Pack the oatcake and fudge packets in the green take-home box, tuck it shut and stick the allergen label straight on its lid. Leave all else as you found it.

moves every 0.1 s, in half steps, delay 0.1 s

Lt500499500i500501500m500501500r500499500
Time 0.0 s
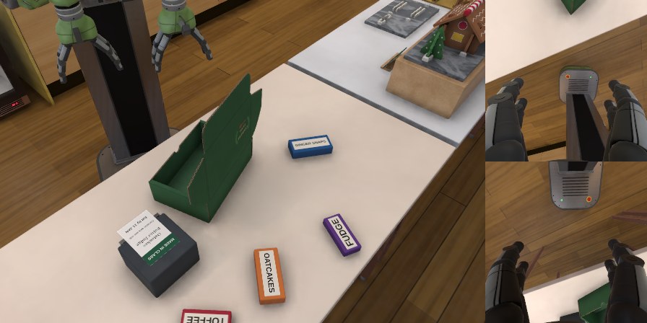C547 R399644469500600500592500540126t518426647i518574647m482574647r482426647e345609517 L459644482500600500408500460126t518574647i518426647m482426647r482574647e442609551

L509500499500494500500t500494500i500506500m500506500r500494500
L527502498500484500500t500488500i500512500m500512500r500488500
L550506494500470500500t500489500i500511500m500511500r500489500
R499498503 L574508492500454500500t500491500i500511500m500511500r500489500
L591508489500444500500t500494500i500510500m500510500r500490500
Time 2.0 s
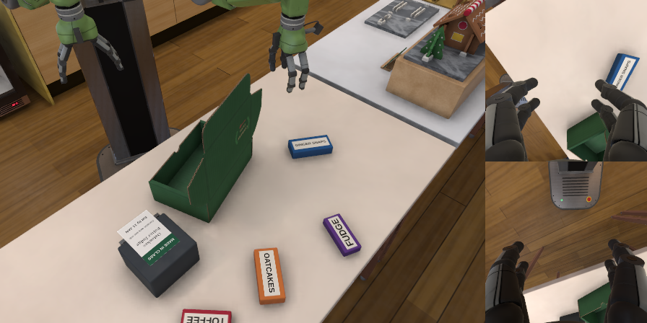C547 R399644469500600500592500540126t518426647i518574647m482574647r482426647e344609517 L532652471500600500537500407089t518552647i518448647m482448647r482552647e476609521

hold
L497500499
hold
B505502501
B513504502
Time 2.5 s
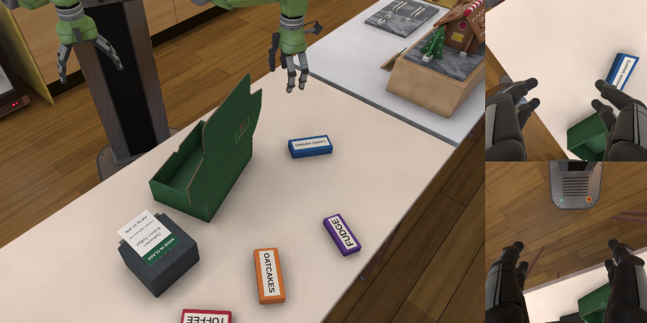C547 R399644469500600500592500540126t518426647i518574647m482574647r482426647e345609517 L532652471500600500537500407089t518552647i518448647m482448647r482552647e476609521

B521507503
B529509504
B537511505
B544513506
B549516507
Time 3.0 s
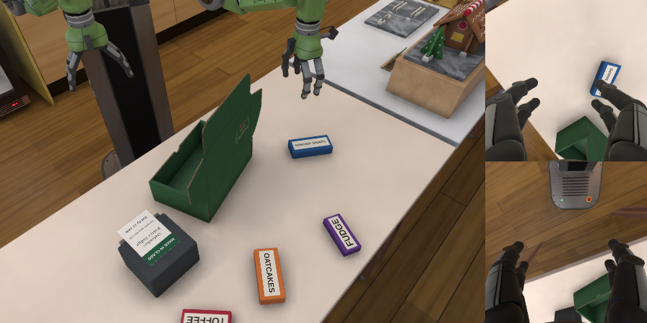C547 R410644458500600500591500541126t518426647i518574647m482574647r482426647e353609506 L543651462500600500539499408089t518552647i518448647m482448647r482552647e485609512

B552517507
B555518508
B558519508
B559519509
B558518508
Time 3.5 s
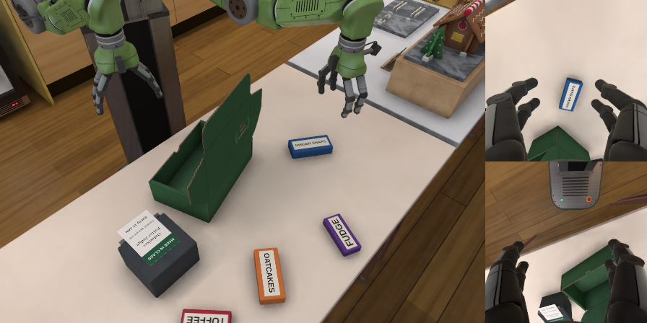C547 R433644436500600500590500544126t518426647i518574647m482574647r482426647e375609483 L566652443500600500541500409089t518552647i518448647m482448647r482552647e506609492

B556518508
B553517507
B549516507
B544514507
B538512506
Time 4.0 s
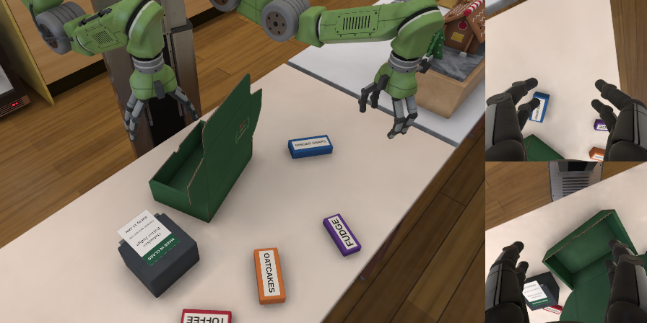C547 R457644414500600500589500546126t518426647i518574647m482574647r482426647e397609460 L589652426500600500544500410089t518553647i518448647m482448647r482552647e528609473

B530509504
B523507503
B515505502
hold
hold
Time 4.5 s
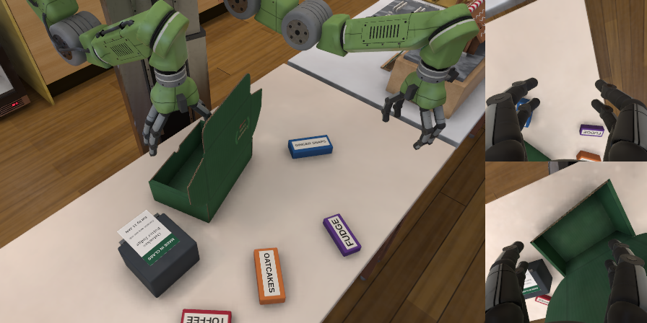C547 R468644405500600500588500548126t518426647i518574647m482574647r482426647e409609448 L600652418500600500545500411089t518553647i518448647m482448647r482552647e539609463

hold
hold
hold
hold
hold
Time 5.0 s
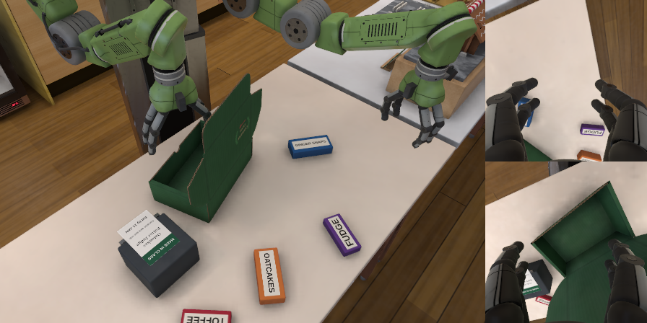C547 R467644405500600500588500548126t518426647i518574647m482574647r482426647e409609448 L599652418500600500545500411089t518553647i518448647m482448647r482552647e539609463

hold
hold
hold
L488500491500490500500
L478504474500480500500
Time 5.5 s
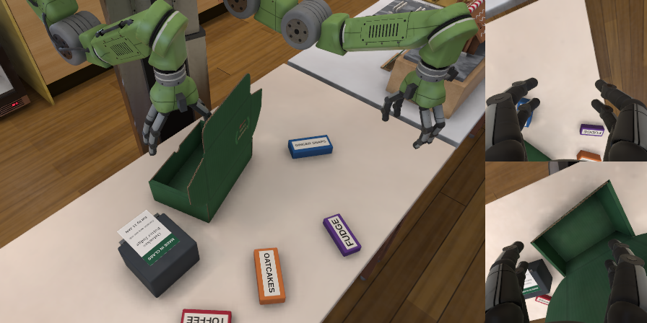C547 R467644405500600500588500548126t518426647i518574647m482574647r482426647e409609448 L599652418500600500546500411089t518553647i518448647m482448647r482552647e539609463

L464508454500466500500
L451508440500454500500
L443510429500444500500
L438512425500440500500
L437512423499438498500
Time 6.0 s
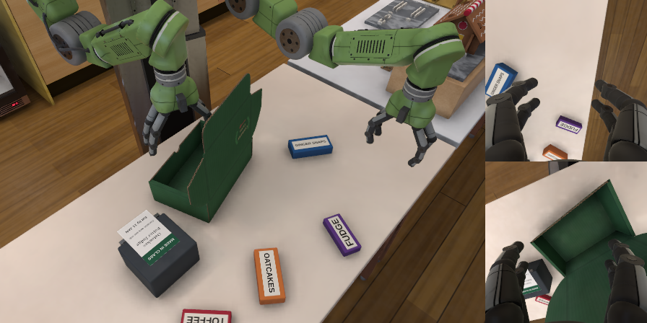C547 R467644405500600500588500547126t518426647i518574647m482574647r482426647e409609448 L588654403500600500577500436089t518553647i518448647m482448647r482552647e536612457

L437512423497438499500
L437512423498438501500
L440512424498438501500
L439512422498438501500
L438512425498440501500
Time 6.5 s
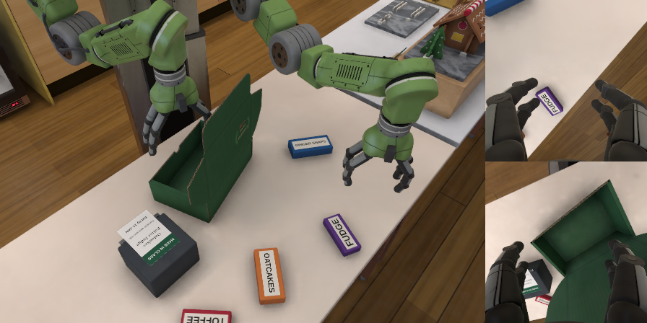C547 R467644405500600500588500548126t518426647i518574647m482574647r482426647e409609448 L571658382500600500599500488089t518553647i518448647m482448647r482552647e532616446

L441512430498442501500
L448510438497448499500
L461506453497460499500
L475504468498474501500
L487500486500486500500
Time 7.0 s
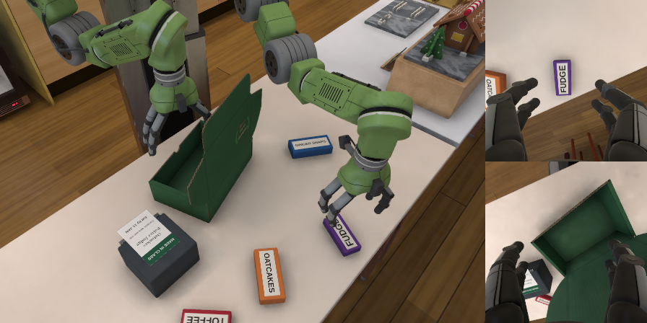C547 R467644405500600500588500548126t518426647i518574647m482574647r482426647e409609448 L558662366500600500595500532089t518553647i518448647m482448647r482552647e528615435

hold
L499498503
hold
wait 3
L498498504
hold
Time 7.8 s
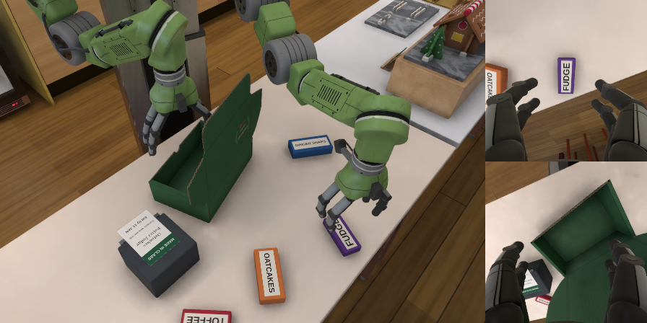C547 R467644405500600500588500547126t518426647i518574647m482574647r482426647e409609448 L557662365500600500593500536089t518553647i518448647m482448647r482552647e527614434

L499498503
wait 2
L499514503t500492500i500505500m500505500r500496500
L499532503t500487500i500510500m500510500r500490500
L499552503498500501500t500488500i500511500m500511500r500489500
L499564503i500511500m500511500r500489500
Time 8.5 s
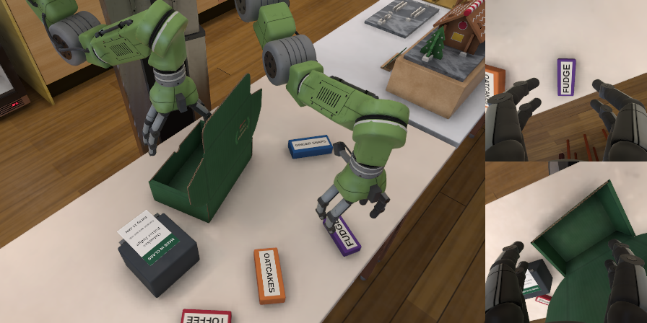C547 R467644405500600500588500548126t518426647i518574647m482574647r482426647e409609448 L557666365500600500593500536073t518543647i518454647m482454647r482546647e527617435

L498562504t500497500i500512500m500512500r500489500
L498552501t500496500i500512500m500512500r500488500
L498540501t500491500i500512500m500512500r500488500
L498532501t500488500i500506500m500506500r500494500
L499518503t500493500i500506500m500506500r500494500
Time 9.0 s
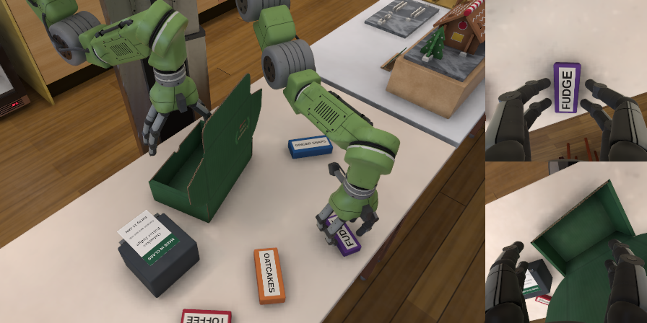C547 R467644405500600500588500547126t518426647i518574647m482574647r482426647e409609448 L557680365500600500593500536049t518535647i518470647m482470647r482531647e527619436

Lt500500499i500505498m500505498r500494498
L499500503t500497498i500511496m500512496r500488496
Lt500492497i500517494m500517494r500483494
Lt500491498i500514496m500516496
Lm500515496r500483495
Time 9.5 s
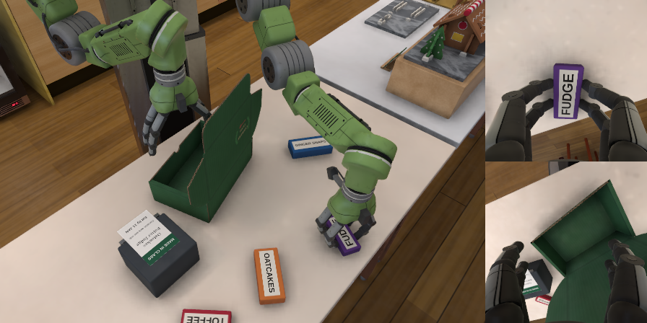C547 R467644405500600500588500548126t518426647i518574647m482574647r482426647e409609448 L557683365500600500593500536038t518529646i518475646m482474646r482527646e527620436

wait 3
L499494503
L498480501
L498460501
L498432501
L500406504
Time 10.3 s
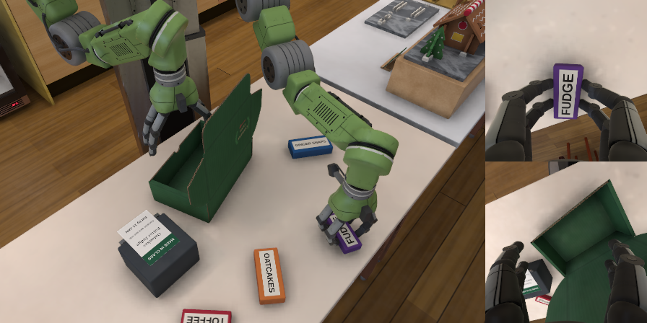C547 R467644405500600500588500548126t518426647i518574647m482574647r482426647e409609448 L557679365500600500593500536038t518529646i518475646m482474646r482527646e526619436

L498394513500496500500
L497398527500490500500
L496424560502480499500
L493456592503470501500
L493482604501466502500
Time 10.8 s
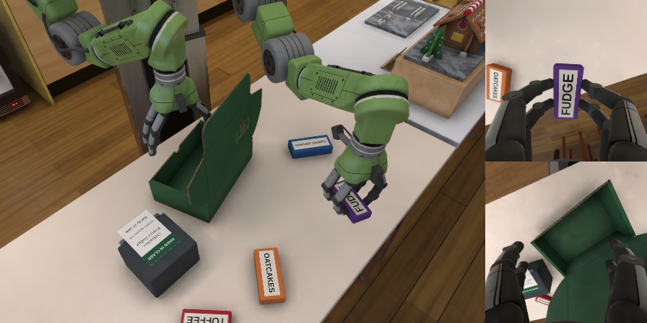C547 R467644405500600500588500548126t518426647i518574647m482574647r482426647e409609448 L556654374501600499589500545038t518529646i518475646m482474646r482527646e525617443

L494494601501466502500
L495500579503472501500
L496500553503482501500
L499500526503490501500
hold
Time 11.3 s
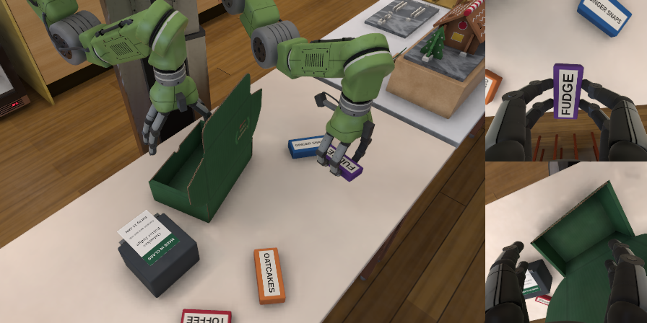C547 R467644405500600500588500547126t518426647i518574647m482574647r482426647e409609448 L555653393500600499576500564038t518529646i518475646m482474646r482527646e521619457

hold
hold
L498498504 B500499501
B498491509
B495478523
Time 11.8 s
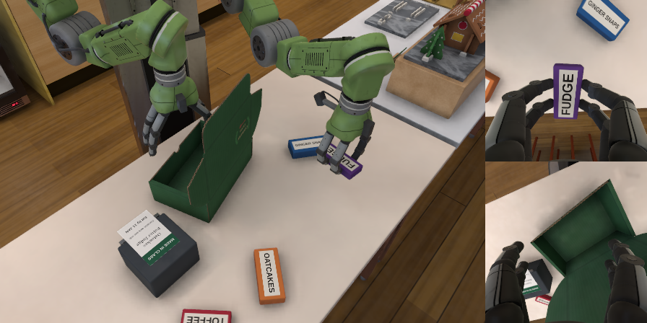C547 R467644405500600500588500548126t518426647i518574647m482574647r482426647e409609447 L555653394500600500575500566038t518529646i518475646m482474646r482527646e521618457

B493463538
B492453547
B491450550
B492455545
B494466535
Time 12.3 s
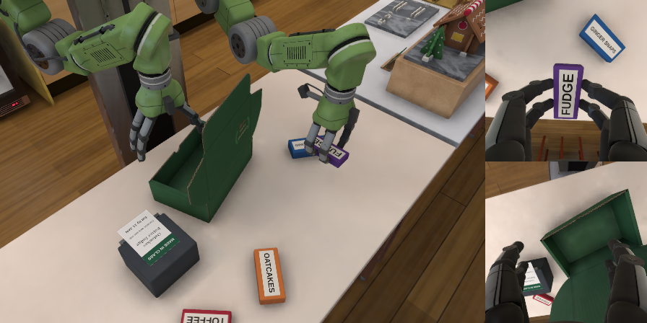C547 R459644401500600500581500559126t518426647i518574647m482574647r482426647e396609436 L547653403500600500565500576038t518529646i518475646m482474646r482527646e505618461

B496481520
hold
hold
hold
hold
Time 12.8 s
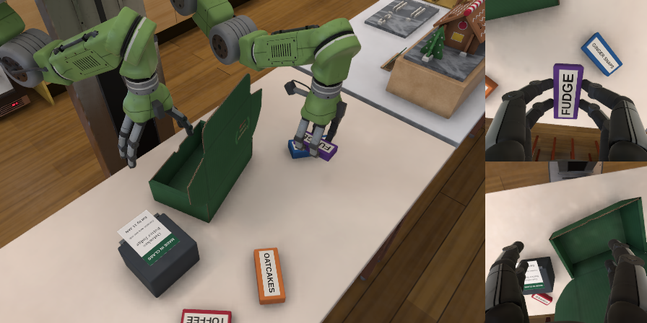C547 R456644399500600500576500564126t518426647i518574647m482574647r482426647e390609429 L544653407500600500560500580038t518529646i518475646m482474646r482527646e498618462

hold
hold
hold
hold
hold
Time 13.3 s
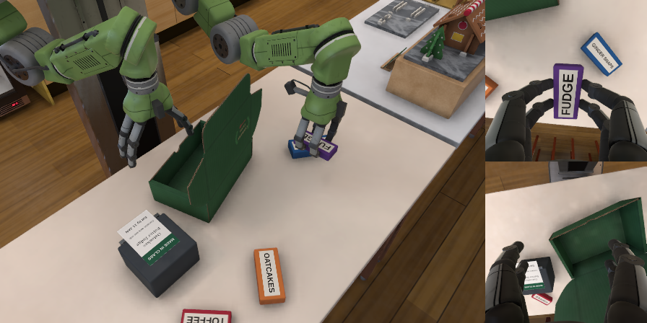C547 R455644399500600500576500564126t518426647i518574647m482574647r482426647e390609429 L543653407500600500560500580038t518529646i518475646m482474646r482527646e497618461

hold
R495502487500502500500t500505500i500495500m500495500r500505500
R490506467500506500500t500511500i500489500m500489500r500511500
R485510442500510500500t500511500i500489500m500489500r500511500
R481514423500512500500t500509499i500489499m500489499r500511499
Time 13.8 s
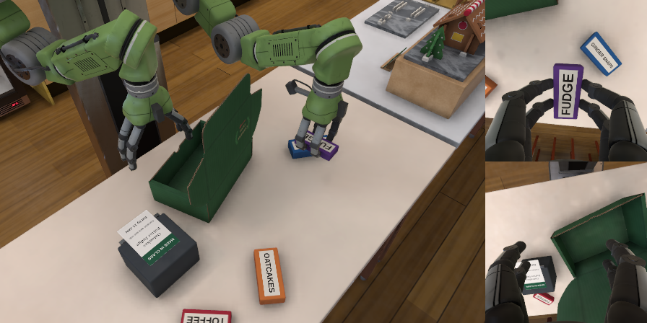C547 R455645396500600500578500563120t518432647i518568647m482568647r482432647e391609429 L544653407500600500560500580038t518529646i518475646m482474646r482527646e497618462

R479518408498514501500t500506500i500496500m500496500r500504500
R479520404498514501500t500504500i500496500m500496500r500504500
R477518400497514499500t500503502i500487501m500487501r500513501
R479518401497516499500t500497500i500498500m500498500r500501500
R491516401497516499500t500501499r500498499
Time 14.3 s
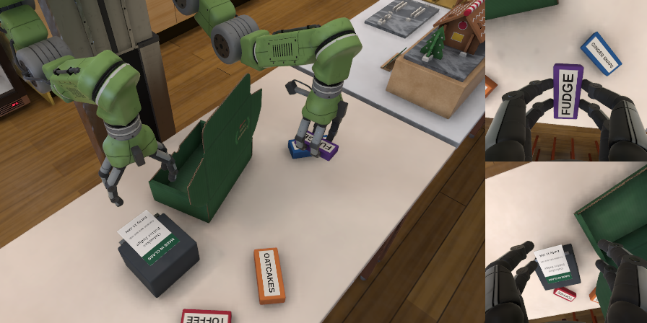C547 R449649372500600501585499553096t518443647i518555647m482555647r482445647e399612424 L544653407500600500560500580038t518529646i518475646m482474646r482527646e497618462

R511514403498518501500t500501499r500495499
R541510416498518501500e551498429
R572506433497516499500e557488432
R590504452497516499500
R599504468497516499500
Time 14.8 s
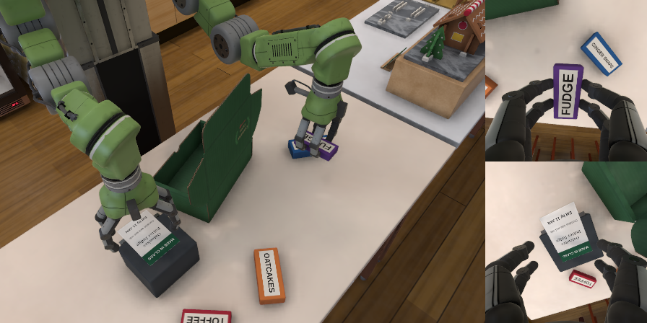C547 R456653348499600501592500539097t518443647i518556647m482556647r482443646e412612407 L544653407500600500560500580038t518529646i518475646m482474646r482527646e497618462

R602506480497516499500
R605510490496516498500
R606514496496516498500
R606516499498514497500
R605516501499514498500
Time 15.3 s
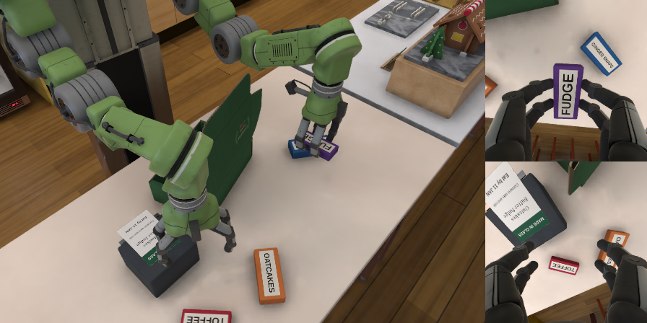C547 R483656341499600500597501525097t518443647i518556647m482556647r482443646e430612394 L544653407500600500560500580038t518529646i518475646m482474646r482527646e497618462

R603516502499516498500
R600516502498514497500
R592514502498512497500
R569508504498510497500
R544504504498508497500
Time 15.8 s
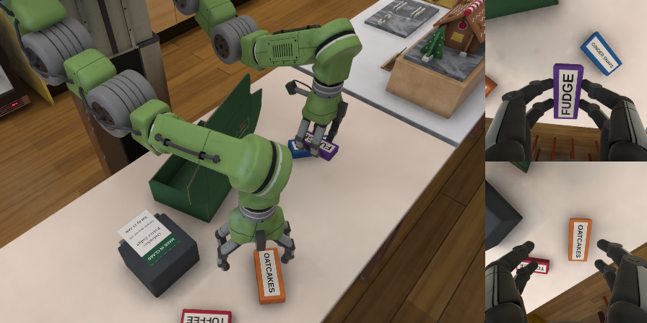C547 R509661340499600501599501512097t518443647i518556647m482556647r482443646e449606387 L544653407500600500560500580038t518529646i518475646m482474646r482527646e497618462

R521502504
hold
Li500512497r500483495
hold
hold
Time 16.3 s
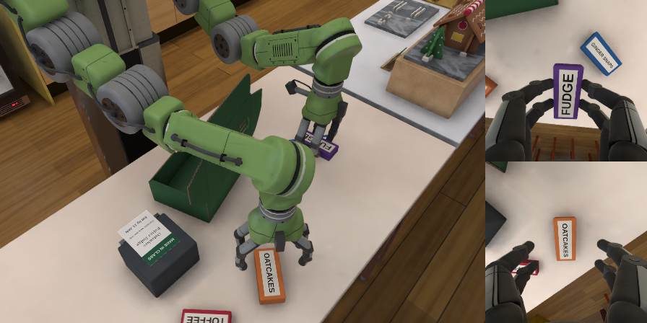C547 R516662341500600500600500509097t518443647i518556647m482556647r482443646e453604386 L544653407500600500560500580038t518529646i518475646m482474646r482527646e497618462

hold
hold
R497498502
hold
R497496502
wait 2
R497514502t500508500i500495500m500495500r500506500
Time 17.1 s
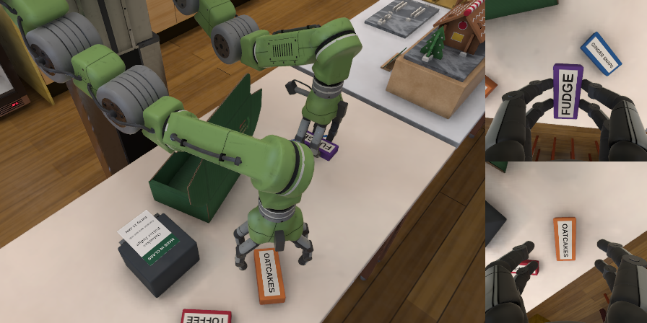C547 R516662341500600500600500509097t518443647i518556647m482556647r482443646e453604386 L544653407500600500560500580038t518528646i518475646m482474646r482527646e497618462

R496532500t500514500i500490500m500490500r500512500
R497552499i500489500m500489500r500512500
R497562499i500489500m500489500r500512500
R496562500i500489500m500489500r500512500
R496552500t500503500i500488500m500488500r500512500
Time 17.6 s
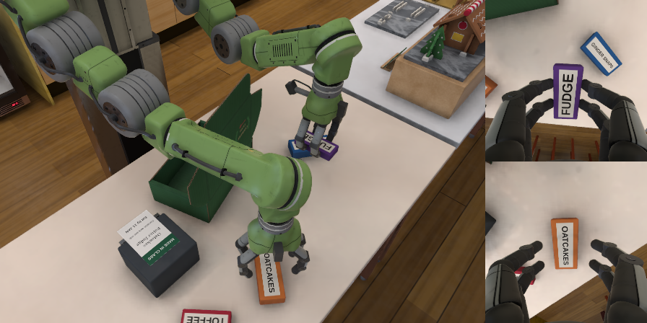C547 R515672340500600500600500509073t518457647i518545647m482545647r482456646e453606386 L544653407500600500560500580038t518528646i518475646m482474646r482527646e497618462

R497542502t500505500i500488500m500488500r500511500
R498530501t500509500i500495500m500495500r500505500
R497518502t500511500i500495500m500495500r500500501
Rt500501499i500496499m500495499r500504499
R497500502t500502499i500490498m500489498r500511498
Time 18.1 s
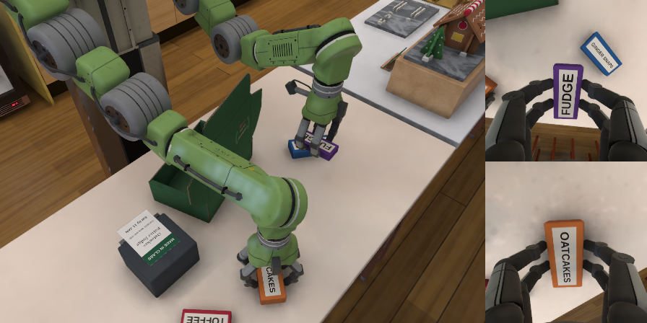C547 R515683340500600500600500509049t518467647i518532647m482533647r482467647e453608386 L544653407500600500560500580038t518528646i518475646m482474646r482527646e497618462

Rt500506498i500484496m500484496r500518495
Ri500484496m500484496
Rt500507499i500486496r500518496
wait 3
R498496501 L499498503
R498482501 L509498511500502500500
R497464502 L522498522500506500500
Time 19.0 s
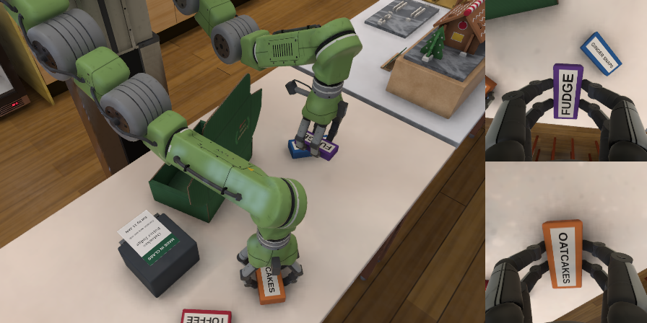C547 R515682340500600500600500509047t518466646i518529646m482530646r482468646e453608386 L544653407500600500560500580038t518528646i518475646m482474646r482527646e498618462

R497438502e500498500 L542498536500508500500e516484512
R497418502e502498499 L557498550500510500500e521476516
R496404500500498500500e502498496 L565498555500512500500e523474516
R486404499501496502500e504496495 L561500553499512498500e524476514
R459418489501488502500 L548498542499510498500
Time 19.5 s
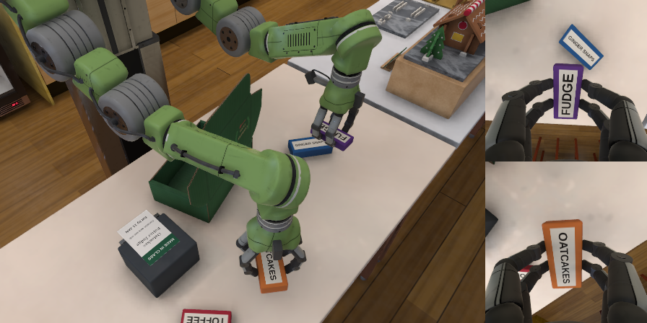C547 R515666340501600500600500509047t518466646i518529646m482530646r482468646e452609386 L556653417499600500567501575038t518528646i518475646m482474646r482527646e501614465

R431440480501480502500 L530498527502506499500
R409468475501474502500 L513496514502504499500
R399488473501470502500
R393498484501468502500
R395500499501468502500
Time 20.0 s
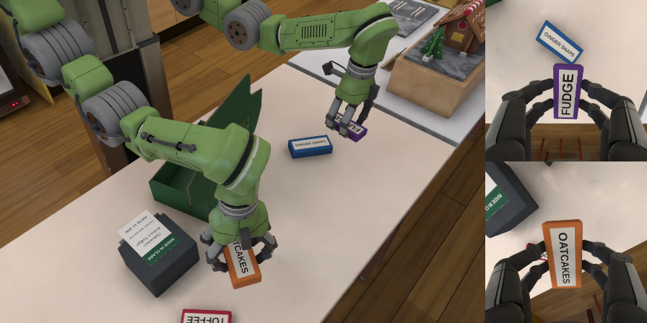C547 R497653335500600499596500528047t518466646i518529646m482530646r482468646e442612386 L564653423499600500571500571038t518528646i518475646m482474646r482527646e504612467

R398500516501468502500 L498498501
R401498532501468502500
R407498547501468502500
R413500558499470503500
R426500564500472504500
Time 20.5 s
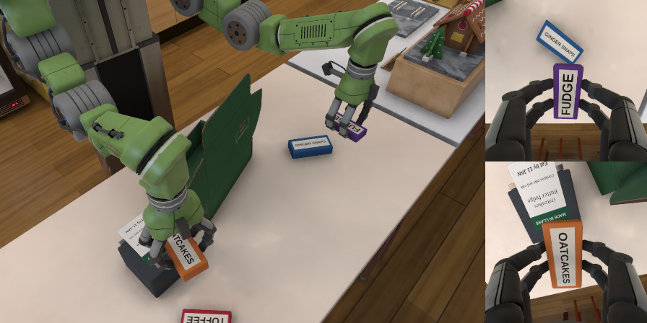C547 R472653341501600500584499554047t518466646i518529646m482530646r482468646e424617396 L564653423499600500571500571038t518528646i518475646m482474646r482527646e504612467

R438500564502474503500
R456500551501478502500
R472502535501486502500
R485500518
hold
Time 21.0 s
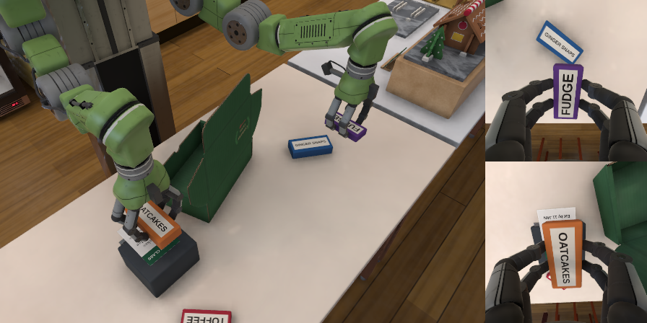C547 R458653355500600499571500570047t518466646i518529646m482530646r482468646e411618410 L564653423500600500571500571038t518528646i518475646m482474646r482527646e505612467

R498500501
hold
hold
hold
hold
R497500502 L496498500
